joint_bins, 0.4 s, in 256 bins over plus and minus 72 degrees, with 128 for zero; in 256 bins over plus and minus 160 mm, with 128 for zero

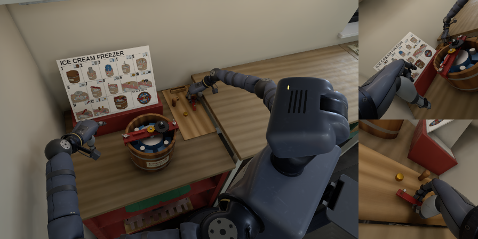R joints 54 49 -70 44 119 -49 -73, 607 -436 40, 1 0 -100, 72 70 1, 13, tips 15 32 124, 23 60 125, 6 60 125, -10 43 56, -22 42 51. L joints 78 50 -79 79 123 -48 -51, 634 177 296, 15 -30 -94, -41 85 -34, 68, tips 15 10 123, 15 -103 124, 6 -43 75, -10 -41 66, -22 -40 59. Torso joints 725. Base. Camera 101 396 1063, 36 -51 -78, -76 -64 6

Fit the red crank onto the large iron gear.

133 146 120 174 112 136 161 0 128 128 128 128 128 128 128 128 128 128 128 128 128 128 128 128 128 128 128 128 128 128 181 128 128 128 128 128 128 128 128 128 128 128 128 128 128 128 128 128 128 128
